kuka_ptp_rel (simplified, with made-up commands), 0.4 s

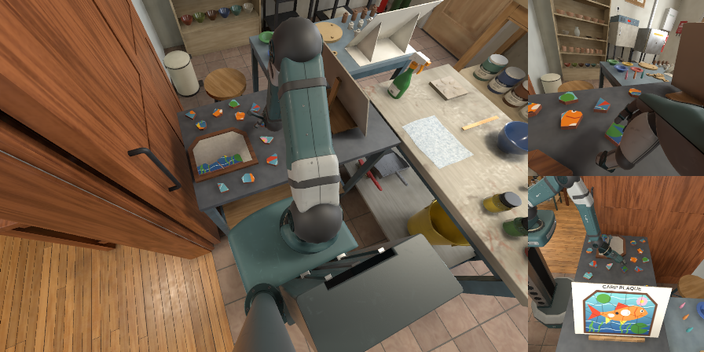R joints 13 48 119 -33 45, 606 -89 57, 37 36 -86, 68 -74 -1, 39, tips 15 10 124, 15 84 126, 7 44 74. Torso joints 727. Base. Camera -4 149 817, 40 -17 -90, -40 -92 0

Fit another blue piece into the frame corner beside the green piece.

PTP_REL {A1 2.04, A2 5.85, A3 -4.59, A4 -4.38, A5 4.58}
GRIP(38.8)
